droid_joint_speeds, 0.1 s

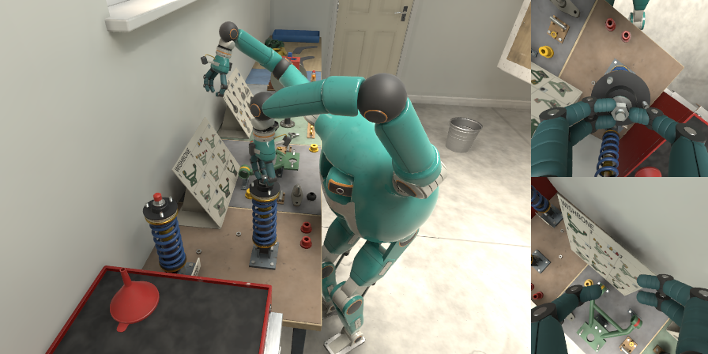R joints 144 124 -87 101 106 -102 91, 381 -515 408, 36 6 -93, 17 -98 0, 42, tips 0 -30 129, 12 29 130, -12 29 130. L joints 164 40 -117 100 -36 68 154, 402 -14 324, 0 0 -100, 4 100 0, 14, tips 0 19 129, 12 -12 130, -12 -12 130. Torso joints 417. Base. Camera 741 686 895, -36 -73 -58, -90 44 0

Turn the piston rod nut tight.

[0.00, 0.00, 0.00, 0.00, 0.00, 0.00, 0.00, 0.66, 0.000, 0.000, 0.000, 0.000, 0.000, 0.000, 0.000, 0.000, 0.000, 0.00, 0.00, 0.00, 0.00, 0.00, 0.00, 0.00, 1.00, 0.000, 0.000, 0.000, 0.000, 0.000, 0.000, 0.000, 0.000, 0.000, 0.000, 0.000, 0.000, 0.00]
